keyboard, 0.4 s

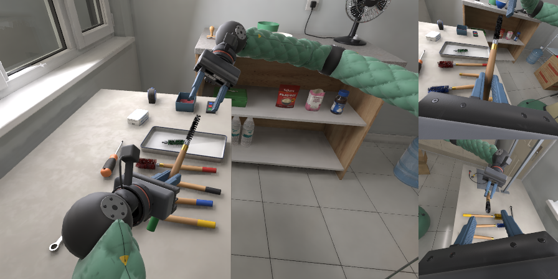R 0 268 529, -32 55 -77, -88 -48 2, 55. L -68 376 364, 34 41 84, 93 0 -38, 16. Camera 577, 3 59 81, 100 -4 0

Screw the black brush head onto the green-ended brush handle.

R> d12 r23 w33 i10 q18 j24 L> f8 k3 q10 l2 x16
